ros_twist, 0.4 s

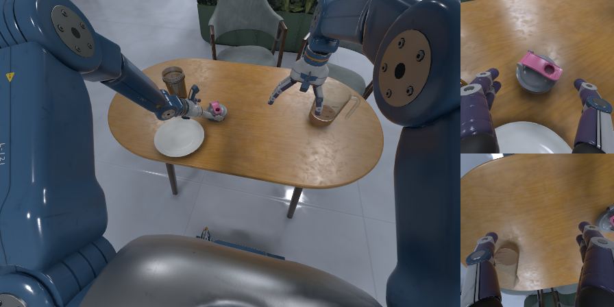R 628 -83 197, 0 5 -100, 13 99 5, 126, tips 0 -75 146, 12 74 147, -12 74 147. L 684 230 57, 68 -36 -64, -47 -88 0, 122, tips 0 70 146, 12 -69 147, -12 -69 147. Camera 145 16 605, 53 12 -84, 22 -98 0

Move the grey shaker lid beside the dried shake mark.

right_twist: {linear: {x: 0.061, y: -0.107, z: -0.003}, angular: {x: 0.43, y: 0.04, z: -0.96}}
right_gripper: {position: 0.126}
right_thumb: {thumb_x: 0.000, thumb_y: 0.000, thumb_z: 0.000}
right_index: {index_x: 0.000, index_y: 0.000, index_z: 0.000}
right_middle: {middle_x: 0.000, middle_y: 0.000, middle_z: 0.000}
left_twist: {linear: {x: 0.070, y: -0.038, z: -0.066}, angular: {x: 0.00, y: 0.00, z: 0.00}}
left_gripper: {position: 0.110}
left_thumb: {thumb_x: 0.000, thumb_y: -0.011, thumb_z: 0.000}
left_index: {index_x: 0.000, index_y: 0.014, index_z: 0.000}
left_middle: {middle_x: 0.000, middle_y: 0.014, middle_z: 0.000}
